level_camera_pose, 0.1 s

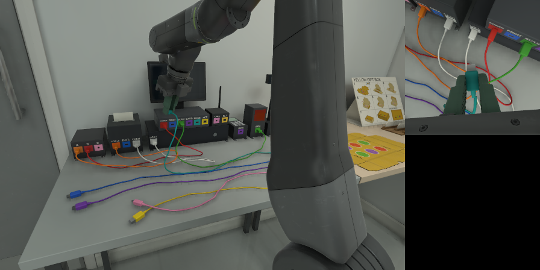R -109 197 684, -27 93 24, 66 0 75, 15. Base. Camera 1195, 1 39 92, 100 -3 0
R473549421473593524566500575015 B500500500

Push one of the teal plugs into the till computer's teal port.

R484553428477593528577499564000
